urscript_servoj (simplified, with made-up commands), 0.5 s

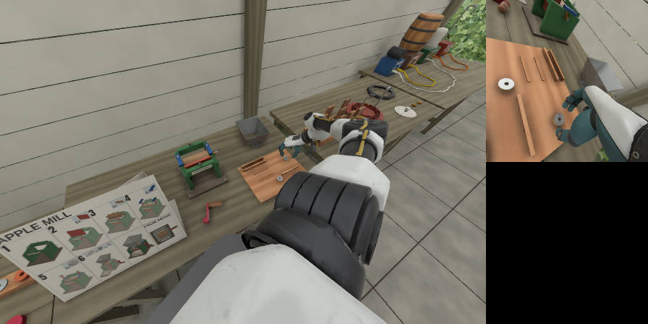R joints -25 74 53 137 -50 -87, 225 -675 813, 0 0 -100, 95 33 0, 42, tips 15 19 125, 24 75 125, 7 75 125, -10 40 66, -21 39 60. Torso joints 399. Base. Head -50 51. Camera 43 -66 1495, 39 -48 -79, -77 -64 1
servoj([-0.4293, 1.2905, 0.9166, 2.3987, -0.8692, -1.5170])
rq_move(144)
set_thumb([0.015, 0.019, 0.125])
set_index([0.024, 0.075, 0.125])
set_middle([0.007, 0.075, 0.125])
set_ring([-0.010, 0.040, 0.066])
set_little([-0.021, 0.039, 0.060])
set_torso([0.399])
set_base([0.000, 0.000, 0.0000])
set_head([-0.8797, 0.8947])

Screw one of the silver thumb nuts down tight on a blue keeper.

servoj([-0.2423, 1.1713, 0.8030, 2.1939, -0.9453, -1.5179])
rq_move(143)
set_thumb([0.015, 0.018, 0.125])
set_index([0.023, 0.075, 0.125])
set_head([-0.8781, 0.8940])
